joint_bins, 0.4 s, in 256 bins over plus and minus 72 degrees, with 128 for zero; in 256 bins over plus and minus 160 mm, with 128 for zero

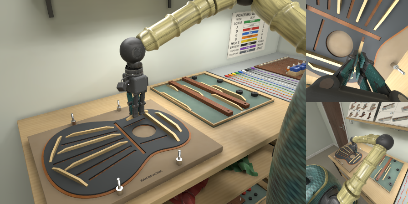R joints 121 16 60 103 -63 -67 -13, 676 80 81, 0 -1 -100, 100 -8 0, 6. Torso joints 493. Base. Camera 63 554 501, 66 -60 -45, -68 -73 -2

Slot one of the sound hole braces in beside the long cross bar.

126 126 128 126 128 129 126 1 128 128 128 128
